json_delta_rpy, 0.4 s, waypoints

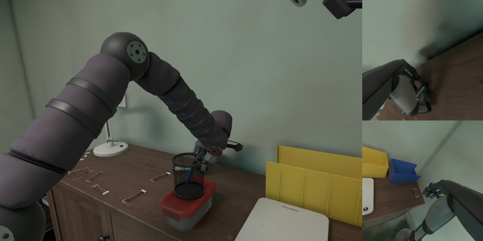R 565 18 1088, 0 0 -100, 100 0 0, 114, tips 15 -24 137, 21 109 141, 4 109 141, -13 110 136, -28 111 118. L 478 652 799, -33 9 -94, -26 -97 0, 3, tips 16 -26 122, 17 -54 123, 7 -35 71, -9 -33 62, -22 -33 57. Camera 280 -112 1198, 16 96 -24, 98 -18 -4

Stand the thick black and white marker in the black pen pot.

{"right": {"position": {"x": 0.1, "y": 0.2, "z": -0.1}, "rotation": {"roll": 0.1, "pitch": -0.1, "yaw": 0.0}}, "left": {"position": {"x": -1.8, "y": -7.1, "z": 31.5}, "rotation": {"roll": -4.0, "pitch": -4.6, "yaw": -3.6}, "grip": 0.00, "thumb": {"thumb_x": -0.1, "thumb_y": -1.4, "thumb_z": -0.8}, "index": {"index_x": 0.0, "index_y": 3.5, "index_z": -1.3}, "middle": {"middle_x": 0.0, "middle_y": -0.5, "middle_z": -1.8}, "ring": {"ring_x": 0.0, "ring_y": -0.4, "ring_z": -0.9}, "little": {"little_x": 0.0, "little_y": -0.4, "little_z": -1.0}}}
